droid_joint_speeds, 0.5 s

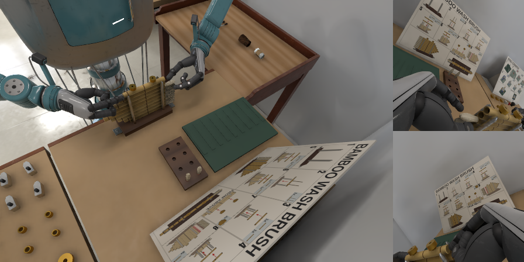R joints -7 46 -37 123 -43 -1 146, 341 -64 134, 9 97 -24, 99 -7 10, 0, tips 21 44 80, 18 48 125, 6 43 75. L joints 31 66 -80 117 71 15 63, 341 109 107, -5 -98 -20, -98 1 18, 12, tips 15 -28 124, 15 -66 125, 6 -44 74. Torso joints 340. Base. Camera 745 -163 586, -39 39 -84, 60 80 9

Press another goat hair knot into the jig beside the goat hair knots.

[0.00, 0.00, 0.00, 0.00, 0.00, 0.00, 0.00, 1.00, 0.000, 0.000, 0.000, 0.000, -0.001, 0.002, 0.000, 0.000, 0.000, -0.06, -0.04, 0.06, 0.01, 0.11, -0.04, -0.13, 0.92, 0.000, -0.008, 0.000, 0.001, 0.009, -0.001, 0.000, 0.000, 0.000, 0.000, 0.000, 0.000, 0.000]
